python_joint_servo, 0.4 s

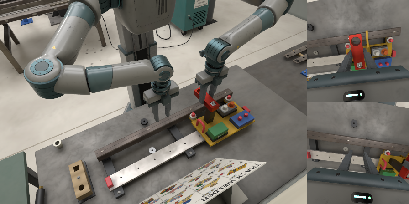R joints 79 44 -93 120 -102 84 -101, 506 -198 178, 0 0 -100, 5 100 0, 42. L joints 88 20 -104 107 84 -77 86, 530 27 174, -1 0 -100, 4 100 0, 40. Torso joints 827. Base. Camera 926 -448 835, -58 30 -76, 51 86 -5
right.servo_j([1.382, 0.773, -1.631, 2.098, -1.788, 1.474, -1.756])
right.gripper.move(0.042)
left.servo_j([1.529, 0.340, -1.813, 1.864, 1.458, -1.338, 1.503])
left.gripper.move(0.040)
torso.move(0.827)
base.move(0.000, 0.000, 0.000)

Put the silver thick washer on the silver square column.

right.servo_j([1.382, 0.772, -1.631, 2.096, -1.787, 1.474, -1.757])
left.servo_j([1.525, 0.339, -1.815, 1.861, 1.453, -1.336, 1.503])
left.gripper.move(0.000)
